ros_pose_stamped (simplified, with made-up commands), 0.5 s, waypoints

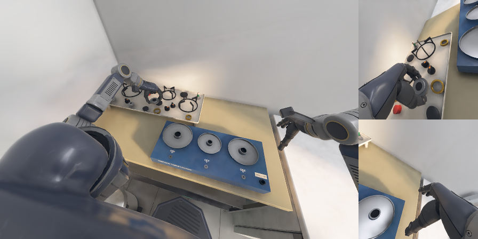R 514 -197 209, 0 0 -100, 100 0 0, 96, tips 15 -12 123, 21 106 124, 4 106 125, -13 107 122, -28 104 102. L 521 434 126, 2 -1 -100, -82 58 -2, 47, tips 15 -15 124, 24 -77 125, 6 -78 125, -10 -40 59, -21 -40 53. Base. Head 28 50. Camera 101 37 611, 56 30 -77, 47 -88 0
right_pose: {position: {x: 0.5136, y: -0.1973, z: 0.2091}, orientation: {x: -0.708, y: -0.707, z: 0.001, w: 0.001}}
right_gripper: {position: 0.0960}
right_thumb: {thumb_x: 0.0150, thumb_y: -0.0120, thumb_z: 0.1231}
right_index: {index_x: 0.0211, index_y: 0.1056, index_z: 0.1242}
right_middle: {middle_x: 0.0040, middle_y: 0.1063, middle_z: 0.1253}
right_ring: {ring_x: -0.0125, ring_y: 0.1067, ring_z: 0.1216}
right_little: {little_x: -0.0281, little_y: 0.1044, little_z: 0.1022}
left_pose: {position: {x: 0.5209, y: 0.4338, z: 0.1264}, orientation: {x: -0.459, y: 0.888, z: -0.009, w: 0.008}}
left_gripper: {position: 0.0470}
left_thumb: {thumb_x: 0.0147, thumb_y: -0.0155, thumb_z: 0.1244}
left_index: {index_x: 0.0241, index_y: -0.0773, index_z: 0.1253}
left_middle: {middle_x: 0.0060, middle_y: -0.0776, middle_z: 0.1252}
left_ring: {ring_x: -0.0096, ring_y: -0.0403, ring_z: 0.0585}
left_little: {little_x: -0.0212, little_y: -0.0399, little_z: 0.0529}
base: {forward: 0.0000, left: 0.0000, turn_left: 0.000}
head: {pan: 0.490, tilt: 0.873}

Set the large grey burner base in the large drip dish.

right_pose: {position: {x: 0.5139, y: -0.1976, z: 0.2090}, orientation: {x: -0.707, y: -0.707, z: 0.000, w: 0.001}}
left_pose: {position: {x: 0.4656, y: 0.3249, z: 0.1264}, orientation: {x: -0.486, y: 0.874, z: -0.012, w: 0.005}}
left_gripper: {position: 0.0326}
left_thumb: {thumb_x: 0.0160, thumb_y: -0.0352, thumb_z: 0.1212}
left_index: {index_x: 0.0228, index_y: -0.0672, index_z: 0.1245}
left_middle: {middle_x: 0.0060, middle_y: -0.0684, middle_z: 0.1232}
left_ring: {ring_x: -0.0104, ring_y: -0.0424, ring_z: 0.0560}
left_little: {little_x: -0.0207, little_y: -0.0400, little_z: 0.0524}
head: {pan: 0.487, tilt: 0.873}
